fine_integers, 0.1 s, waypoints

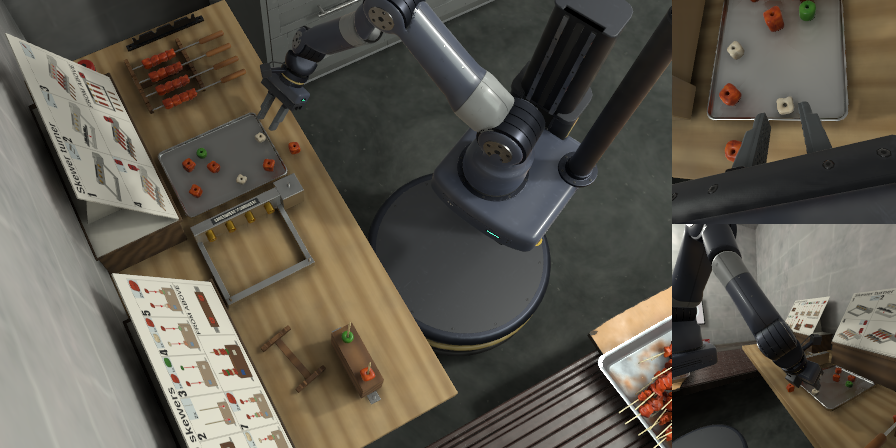R 257 -517 61, 65 -9 -75, -14 -99 -1, 33. Base. Camera 904 178 1621, -31 -23 -92, -62 78 2
25731,-51727,6132,28916,-2105,10870,3322,0,0,0

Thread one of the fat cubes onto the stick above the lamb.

27260,-51818,3883,28905,-2171,10845,3322,0,-13,0
